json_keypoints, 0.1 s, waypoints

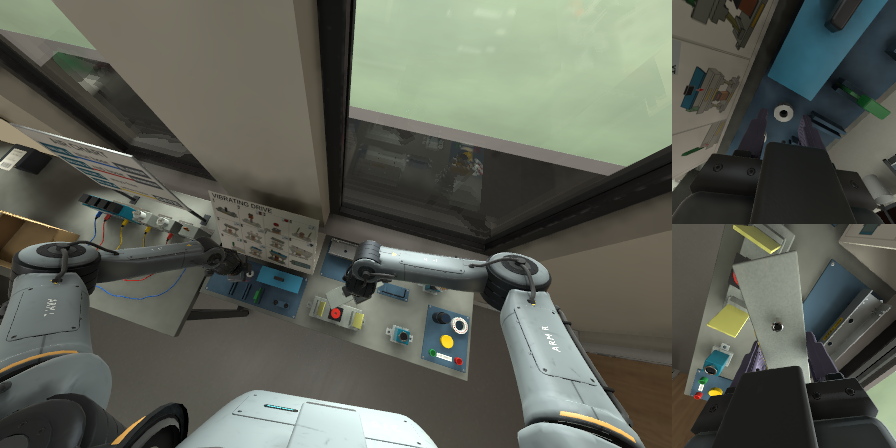R 294 -47 158, 0 0 -100, 85 53 0, 58. L 309 389 38, -1 0 -100, -98 -19 1, 46. Base. Head 8 69. Camera 215 8 967, 36 5 -93, 14 -99 0
{"right": {"points": [294.1, -47.0, 278.0, 261.2, -67.2, 157.9, 327.1, -25.9, 158.1]}, "left": {"points": [309.9, 388.5, 157.7, 276.9, 382.5, 37.9, 341.3, 395.2, 37.5]}, "base": [0.0, 0.0, 0.000], "head": [0.141, 1.201]}

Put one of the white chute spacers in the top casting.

{"right": {"points": [284.1, -47.0, 280.0, 250.1, -45.5, 160.0, 317.9, -46.9, 160.0]}, "left": {"points": [309.9, 388.1, 158.0, 276.9, 382.2, 38.2, 341.4, 394.9, 37.9]}, "base": [0.6, -0.6, 0.000], "head": [0.131, 1.198]}
